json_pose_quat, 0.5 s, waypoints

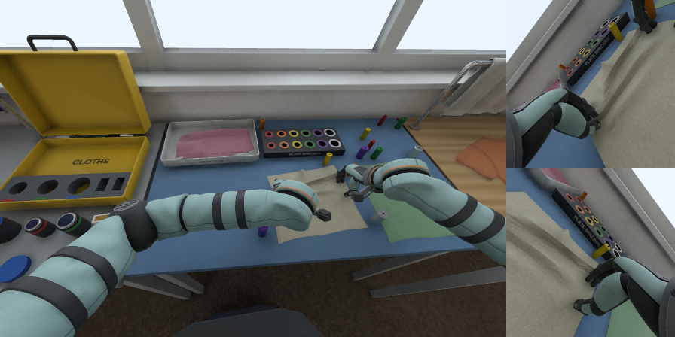R 472 -342 13, 0 -1 -100, 100 -1 0, 34, tips 13 16 105, 18 63 105, 4 63 105. L 445 -135 12, 0 0 -100, -100 7 0, 0, tips 13 -35 103, 18 -47 104, 4 -47 104. Base. Head -8 38. Camera 207 -14 492, 60 -11 -79, -14 -99 3
{"right": {"position": [0.472, -0.342, 0.013], "rotation": [0.003, 0.712, 0.702, -0.001], "gripper": 0.034, "thumb": [0.013, 0.016, 0.105], "index": [0.018, 0.063, 0.105], "middle": [0.004, 0.063, 0.105]}, "left": {"position": [0.445, -0.135, 0.012], "rotation": [0.001, -0.680, 0.733, -0.002], "gripper": 0.000, "thumb": [0.013, -0.035, 0.103], "index": [0.018, -0.047, 0.104], "middle": [0.004, -0.047, 0.104]}, "base": [0.000, 0.000, 0.000], "head": [-0.141, 0.663]}

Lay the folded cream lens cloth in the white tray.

{"right": {"position": [0.467, -0.343, 0.011], "rotation": [-0.001, 0.712, 0.702, -0.004], "gripper": 0.024, "thumb": [0.013, 0.021, 0.104], "index": [0.018, 0.058, 0.105], "middle": [0.004, 0.058, 0.105]}, "left": {"thumb": [0.013, -0.039, 0.102], "index": [0.018, -0.044, 0.103], "middle": [0.004, -0.048, 0.104]}, "head": [-0.143, 0.664]}
